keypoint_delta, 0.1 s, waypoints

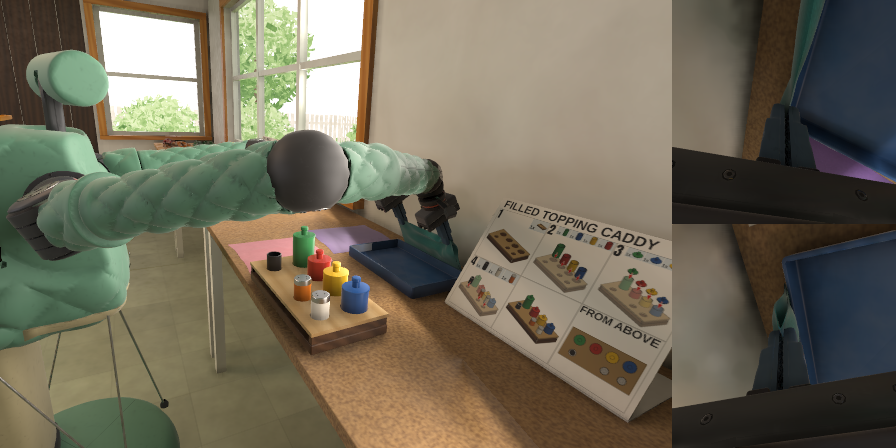R 324 331 1002, 45 86 23, -76 51 -41, 2. L 231 331 1180, 45 86 23, -77 50 -40, 2. Base. Camera 1235, 1 29 96, 100 -5 0

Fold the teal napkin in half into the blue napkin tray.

R481507490503499501496503498 L481507488504499501497503497 B500500500
